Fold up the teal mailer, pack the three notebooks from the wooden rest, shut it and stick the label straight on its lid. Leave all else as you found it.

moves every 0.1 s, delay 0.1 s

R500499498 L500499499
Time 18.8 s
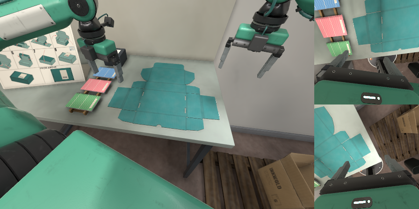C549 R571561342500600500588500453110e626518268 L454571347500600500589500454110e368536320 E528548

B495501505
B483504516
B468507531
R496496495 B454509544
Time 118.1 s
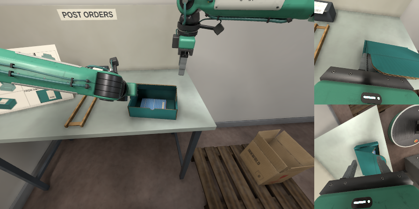C541 R520557369500600507490507401062e591502309 L469584370507562578600500491002e381518304 E501541

R464515497e470503511
R483517494e488504506 L501498498
R497512496 L501496496
L501494492
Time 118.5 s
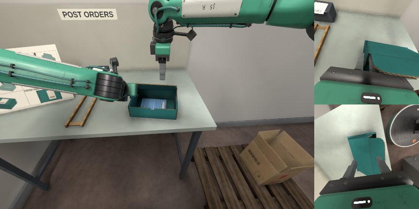C541 R507563368501600507492507401062e583503312 L469584370507562579600500491016e382517304 E501541

L500490487
L498487483500500500495
L494491481499505500500
L491501480499511500489
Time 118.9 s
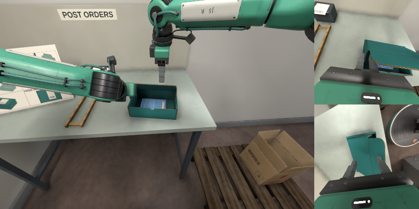C541 R507564368501600507491507401062e583503312 L468580364508561579600500490011e378516300 E501541

L494515483498518500500e471516481
L501526487498522501500
L504530499498517501500
L504530507499509500500
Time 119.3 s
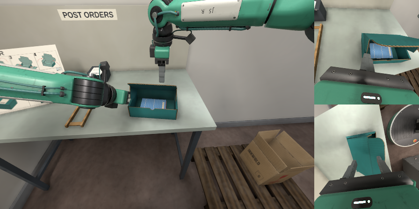C541 R507564368501600507491507401062e583503312 L467588359526564572594501465000e368524295 E501541

L503518508
L502507502
hold
hold
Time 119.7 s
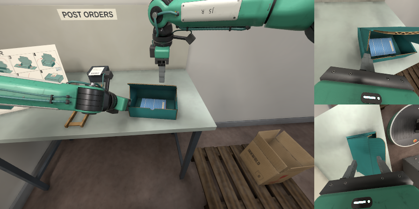C541 R507564368501600507491507401062e583503312 L468594361530564571592500461000e368528296 E501541

hold
hold
R501499498 L501498499
L501497498
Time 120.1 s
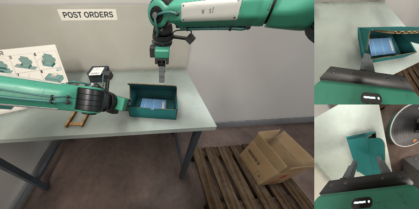C541 R507564368501600507491507401062e583503312 L468594361530564571592500461000e368527296 E501541

hold
hold
hold
R501505496 L502504511e506499506
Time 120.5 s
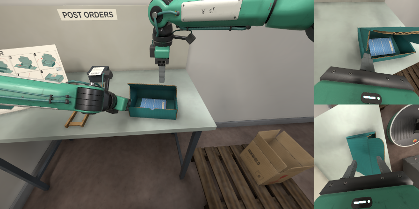C541 R507564368501600507491507401062e583503312 L468594361530564571592500461000e368527296 E501541

R500510494 L503509520
R500504499 L503512517
R501495505 L502511507
R501497500 L501507500
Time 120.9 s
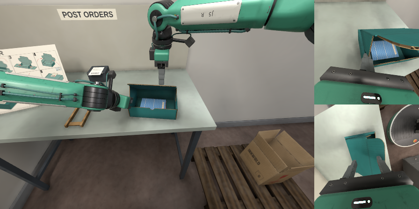C541 R507565368501600507491507401062e583503312 L468597367530564571592500461000e370529300 E501541

R500507492 L500507499
R500517487
R500524487
R500528491
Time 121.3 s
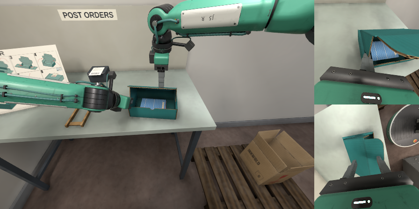C541 R506570364501600507491507401062e585504313 L468597368530563572592500461000e370529300 E501541

R501529497e500509506
R501526503e498510507
R502523508501500500491e497510507
R502517509509500499500
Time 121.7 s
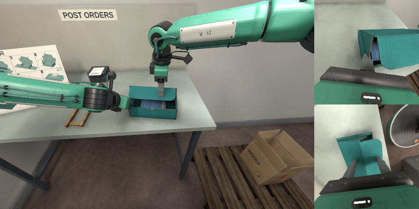C541 R506579364501600507491507401060e585507315 L468597368530563572592500461000e370529301 E501541

R502512508517500499490
R502509507519499498500
R502508506517499498490
R502507506516500498500
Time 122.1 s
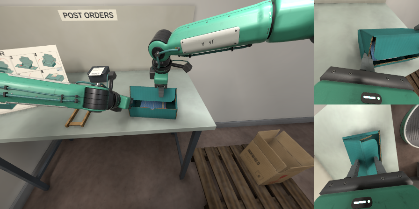C541 R507582368503595532492532406038e585502312 L468597368530563572592500461000e370529301 E501541

R501507504513500499500
R501506503507500499500 L500502499
L499497497
R502505501501500500500 L493492490
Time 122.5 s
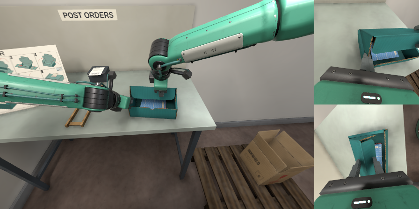C541 R507582369504590544492544411038e583499310 L468597368530564571592500461000e370529300 E501541

R502505499502500500500 L486486482
R501506496505500499500e493496499 L476481480e477493470
R500507495508500499500e490493497 L471481483e472502465
R500510494511500499500 L473484489e474512470
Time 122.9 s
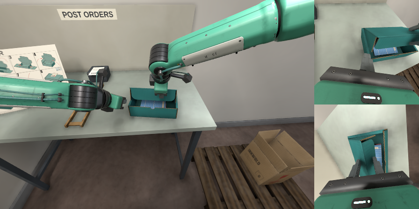C541 R507585368504587549492549413038e583498309 L461591361530564571592500461000e364527292 E501541

R500512494513500499500 L479489494
R501513494513500499500 L489494498
R501513495512499499500 L497497499
R501511496510500499500
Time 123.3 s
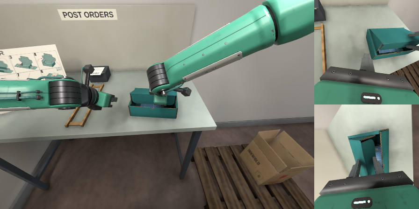C541 R507590366505576565493565425038e576495308 L454588359530564571592500461000e356531282 E501541

R501509497507500499507
R501507496495500500500
R501504494482500501511
R501503491473500503500
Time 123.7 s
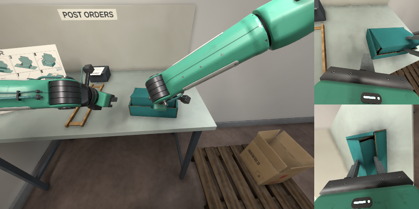C541 R507593365506579561493561421056e577496309 L454588359530564571592500461000e356531282 E501541

R500504489470500503500
R500505490470500503500
R499505493472500503500
R500506495474500503500
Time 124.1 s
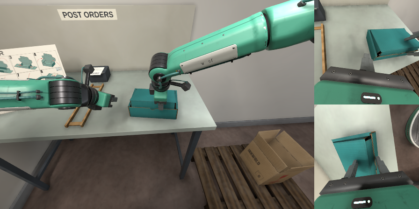C541 R506594361503596529492529405057e583503312 L454588359530564571592500461000e356531282 E501541

R500507496477500502500
R500507497479500502500e497525515
R500506498482500502500
R500504498489500501500
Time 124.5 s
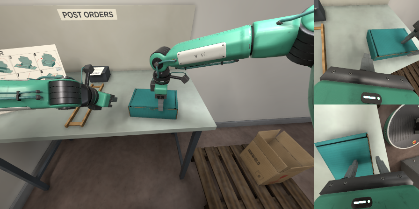C541 R506597360500600497491497400056e584514318 L454588359530564571592500461000e356531281 E501541

R501504498
R501503498 L501499499
hold
hold
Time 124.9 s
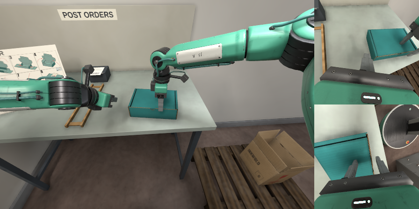C541 R506598360499600492491492401057e584517320 L454588359530564571592500461000e356531282 E501541

R501494499 L501481500
R501486499499500500496 L500464503500502502510
R501477499 L499460514501506510508
R503474499 L499468528502510519511e521467511
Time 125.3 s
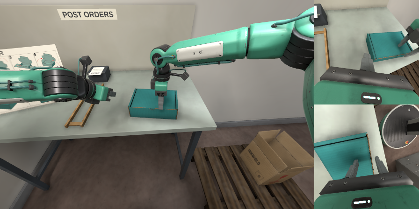C541 R506594360500600491491491401052e584515319 L453577362528566570591505458006e357525280 E501541

R508476503 L498479538503512525500e529466519
R514479506501500500493 L497486544503513528507e532470523
R521486509 L496490544503514529500e530483527
R526491511501499500493 L496491543503515529506e528492529
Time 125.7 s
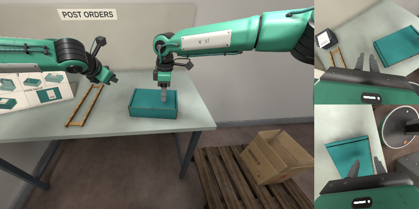C541 R510586362500600492491492401045e586512317 L452571377517572568576534445018e366515286 E501541

R529495513502499500500 L495491543503515529500e530492528
R529496513502500500493 L496491544503514528510e533489525
R529497513 L496490544503514528500e536488524
R529497513501500500493 L494490545504514529500e534493524
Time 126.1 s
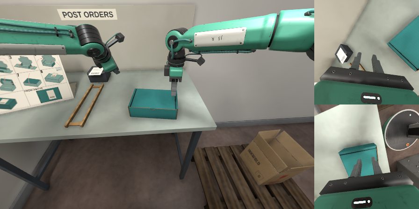C541 R523584368499600494491494401031e595513314 L449567398499573568538563432034e382509299 E501541

R529497513502500500500 L486494546505513528500e525507525
R528497513502500500493 L477500546506511525500e514516521
R528497513 L462510538507507517500e496528515
R528497513502500499493 L451519528508502509494e481533506
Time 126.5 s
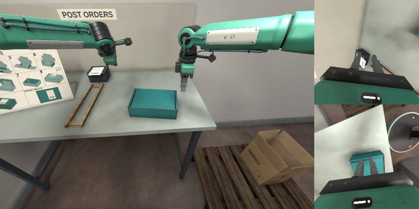C542 R535583374499600496491496400017e601514312 L440567416486566574503575434034e387514306 E501541

R528497513 L443525521508498503500e475532499
R527496513502500500497 L444525518509497501500e476530497
R528497513 L445525518509497500500e475537497
R527497512502499500495 L448524518508497500500
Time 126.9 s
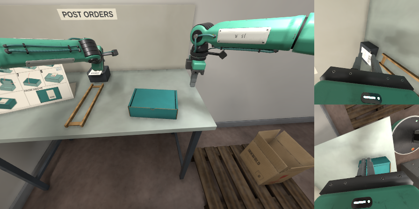C541 R547582380499600498491498400005e607515311 L417578425482557580503582443028e376527305 E501541

R524498510 L449524516507497500500
R519498508 L458519513507498500500
R512498504 L474511507
hold
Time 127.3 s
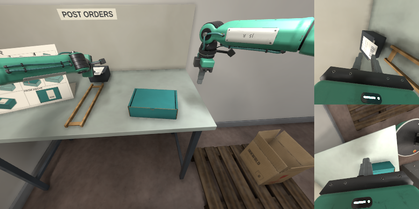C542 R555581384500600499492499400000e610517309 L399587430479550584504586450028e370537302 E501541

hold
hold
hold
hold
R500499499
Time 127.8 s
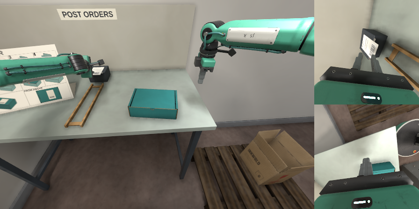C542 R555581384500600500492500400000e610517309 L399586430479550584504586450028e370537303 E501541

R499499499
hold
hold
hold
L499514496503500501500
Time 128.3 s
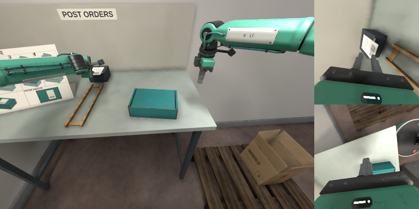C542 R554581384500600500492500400000e610517310 L399586430479550584504586450028e370537303 E501541

L498528495506500501500
L496529502505500500500
L497518511503500500500e508513511
L498507518502500500500e515505516
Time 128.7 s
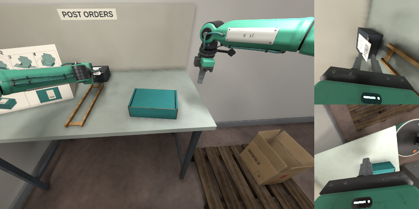C541 R554581384500600500492500400000e610517310 L398595430479545587504589455028e369543303 E501541

L500501520501500500482
L500497513
L500496504500500500475
hold
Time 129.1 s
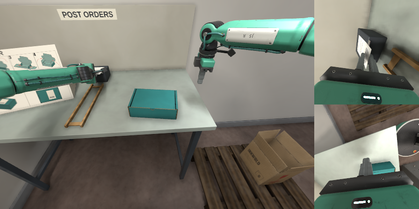C542 R554582384500600500492500400000e610517309 L397597437479544587504590456009e373544308 E501541

L500501496
L500493497
L500484498
L500472498
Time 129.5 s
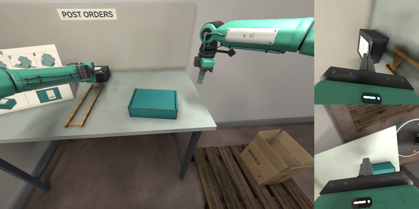C542 R554582384500600500492499400000e610517309 L397595438479543588503590456000e374544307 E501541

L501465497
L503456497
L508453494499500500500e505474496
L526459486496501500500
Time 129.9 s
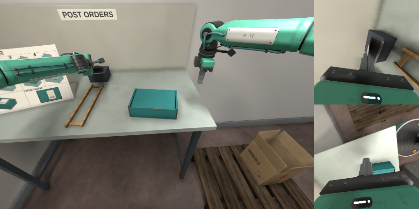C542 R554581384500600500492500400000e610517310 L397582437479544587504590456000e373538306 E501541

R501499498 L545471476492502500500
L557481471490503500500
L560486469489503500500e518479506
L560490469489503500500e522479508
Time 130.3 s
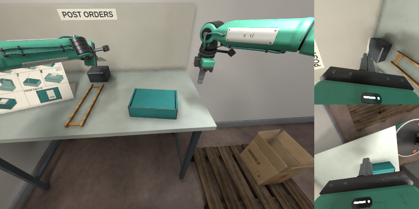C541 R554581384500600500492500400000e610517310 L413569430481552584503585448000e376527304 E501541

L560490469490503500500e524480509
L560491467491503500500e524483509
L559494466493503500500e523485508
L557501464498503500500e521489508
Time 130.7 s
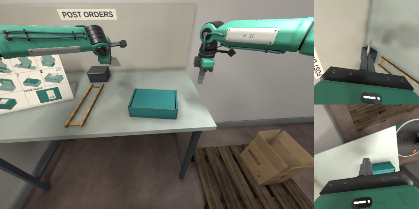C542 R554581384500600500492500400000e610517310 L441564415485564575500576435000e387516307 E501541

L555506462503503500500e519491507
L553509461506502499500e519494508
L552511461507502499500e523496511
L552512460508502500500e527496513
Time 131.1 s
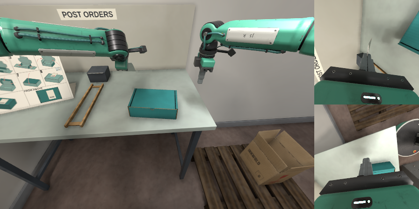C541 R554581384500600500492500400000e610517310 L462566402488561578499578438000e392513309 E501541

L552512460508503500500e532497515
L551512460508503500500e537498516
L551512460508502500500e543500517
L548511463508502499500e545501515
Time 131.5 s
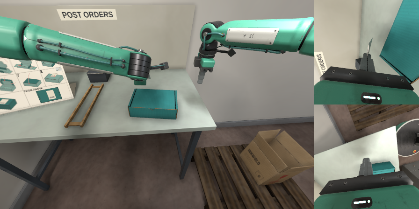C541 R554581384500600500492500400000e610517310 L484572386491552585497585448000e405511315 E501541

L541508469507502499500
L525505480
hold
L499499499500500500500
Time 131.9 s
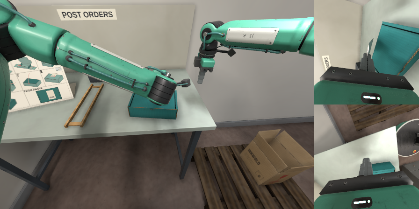C541 R554581384500600500492500400000e609517310 L500575374494543590496590456000e420511319 E501541

hold
L499499499
hold
L498499499
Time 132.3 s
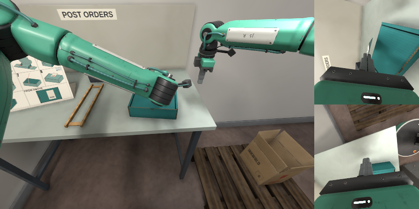C541 R554581384500600500492500400000e610517310 L501575374494544590496590456000e421511319 E501541

hold
L498499498
hold
hold
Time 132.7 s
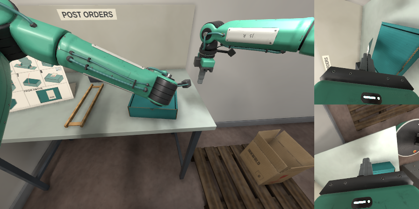C541 R554581384500600500492500400000e610517310 L500575373494544590496590456000e420511319 E501541

hold
R478501500 L499507498
R456504502e467499517 L498515497
R439507504e455499521 L497521495
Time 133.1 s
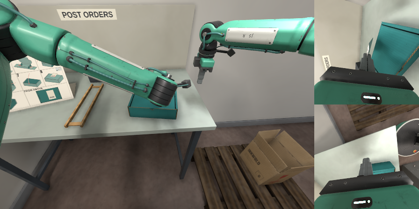C541 R548582384499600500492500400000e603517313 L500577373494544590496590456000e420513321 E501541

R434507504 L497521493
R433507503 L499519491
R434507502501500500500 L499518489
R440510502 L499517489
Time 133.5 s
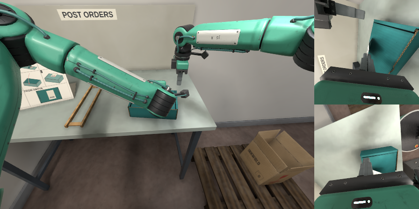C542 R522585386500600499492499400000e583518321 L500586370494543590496590456000e423518323 E501541

R449513501 L499515492
R467522499e471514509 L500514494500499500500e507507504
R487527498e487513506 L500513495
R499519498 L501510495
